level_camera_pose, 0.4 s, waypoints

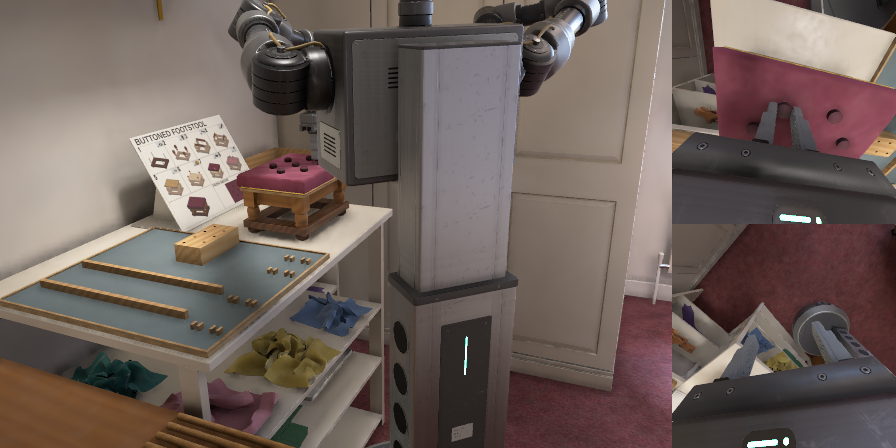R 400 322 1677, 0 100 0, 65 0 -76, 75. L -63 375 1672, 1 100 -2, -46 -1 -89, 20. Base. Camera 575, -1 33 94, 100 3 0
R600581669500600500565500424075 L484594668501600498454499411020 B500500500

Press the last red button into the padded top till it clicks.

L484598668501600499454499411012
